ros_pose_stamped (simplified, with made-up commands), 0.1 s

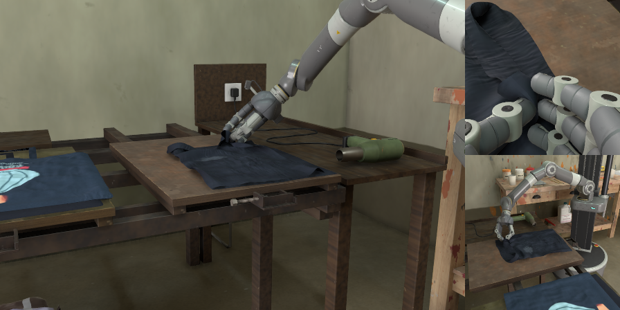R 739 -426 40, 71 21 -67, 29 -96 1, 0, tips 0 -19 174, 30 -3 175, 0 4 178, -30 -5 174. Camera 336 964 302, 28 -94 -22, -96 -28 0
pose: {position: {x: 0.7387, y: -0.4257, z: 0.0400}, orientation: {x: -0.905, y: -0.136, z: -0.400, w: 0.057}}
gripper: {position: 0.0000}
thumb: {thumb_x: 0.0000, thumb_y: -0.0193, thumb_z: 0.1740}
index: {index_x: 0.0303, index_y: -0.0028, index_z: 0.1747}
middle: {middle_x: 0.0000, middle_y: 0.0037, middle_z: 0.1782}
ring: {ring_x: -0.0303, ring_y: -0.0047, ring_z: 0.1742}

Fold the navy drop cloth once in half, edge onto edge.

pose: {position: {x: 0.7392, y: -0.4251, z: 0.0395}, orientation: {x: -0.904, y: -0.136, z: -0.401, w: 0.058}}
thumb: {thumb_x: 0.0000, thumb_y: -0.0183, thumb_z: 0.1740}
index: {index_x: 0.0303, index_y: -0.0008, index_z: 0.1767}
middle: {middle_x: 0.0000, middle_y: -0.0013, middle_z: 0.1772}
ring: {ring_x: -0.0303, ring_y: -0.0007, ring_z: 0.1763}
